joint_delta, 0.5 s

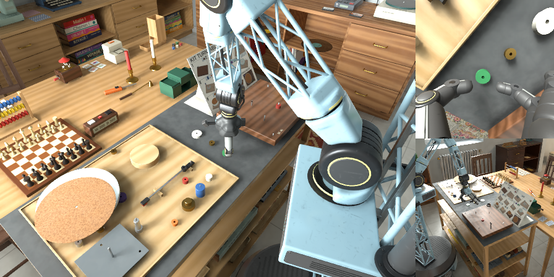R joints 5 40 -33 134 69 19 -29, 442 -271 864, 3 -7 -100, 35 -94 7, 45, tips 0 -36 158, 30 122 159, 0 33 160, -30 122 159. Torso joints 558. Base. Camera 223 590 1709, 25 -70 -67, -95 -32 -1

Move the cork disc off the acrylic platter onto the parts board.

R452475443504429533568499t500500500i500502499m500500500r500502498 B500500500
